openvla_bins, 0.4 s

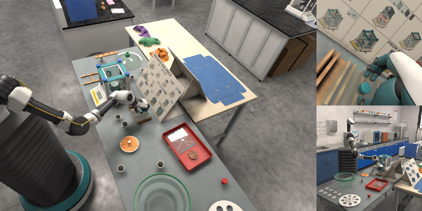R -115 32 1355, -6 64 77, 89 -31 33, 38, tips 15 20 124, 24 74 125, 7 74 125, -10 40 66, -21 39 59. Base. Camera 1123, 6 -64 -76

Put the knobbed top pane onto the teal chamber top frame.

128 130 131 128 128 128 85 128 132 128 128 124 128 128 124 129 128 128 128 128 128 128 128 128 128
